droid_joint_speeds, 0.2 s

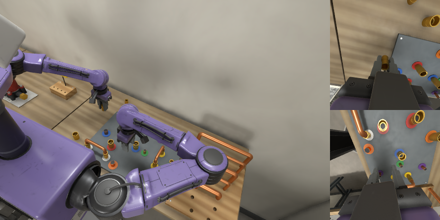R joints 94 52 81 134 -61 -101 26, 345 -127 1005, 0 1 -100, 100 -3 0, 38. L joints 97 36 68 95 -61 -85 82, 518 143 951, 0 0 -100, 0 -100 0, 21. Torso joints 825. Base. Camera -39 -369 1741, 66 18 -73, 40 -91 14

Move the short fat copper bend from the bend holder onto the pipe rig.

[-0.14, 0.79, 0.00, 0.07, -0.16, 0.00, -0.71, 0.59, 0.02, -0.43, 0.02, 0.02, 0.03, 0.03, 0.42, 1.00, 0.005, 0.000, 0.000, 0.00]
